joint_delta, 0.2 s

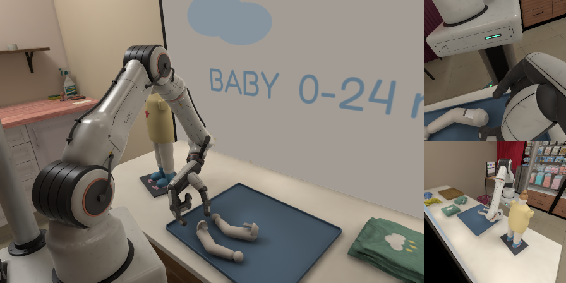R joints -33 48 97 -40 109 -151, 376 117 62, -6 -76 -64, -98 16 -9, 37, tips 22 26 176, 22 107 178, 9 61 106, -14 57 94, -30 55 84. Torso joints 567. Base. Camera 40 -557 618, 49 79 -37, 84 -55 -6

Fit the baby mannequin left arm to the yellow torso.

R518503524504462511495t500504500i500496500m500500499r500500500l500500500 B500500500
